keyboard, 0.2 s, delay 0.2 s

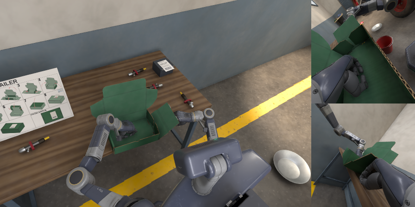R 187 1061 751, -71 70 -12, -69 -72 -11, 0, tips 13 45 123, 17 53 125, 4 51 124, -13 51 122, -28 53 110. L -57 1090 679, 1 100 1, -88 1 -48, 0, tips 18 -36 103, 19 -58 104, 6 -43 73, -10 -41 65, -21 -40 58. Base. Camera 1085, 7 75 65, 100 -9 0

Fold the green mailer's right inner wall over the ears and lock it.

R> a12 r11 s3 q1 j1 thumb -1 -5 2 index 0 3 1 middle 0 1 1 L> z6
